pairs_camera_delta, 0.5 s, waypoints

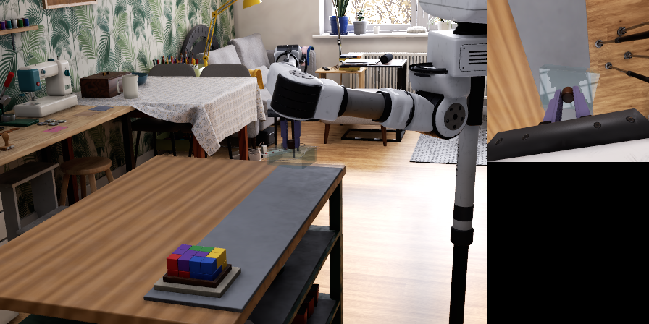R 127 -52 1779, 6 96 28, 96 2 -27, 21. Base. Camera 1466, -4 -96 -27

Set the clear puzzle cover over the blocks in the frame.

position x=-85 y=+55 z=-183 rotation rx=-0.7 ry=-5.4 rz=-1.3 grip=-9 | base forward=+0 left=+0 turn_left=+0.0
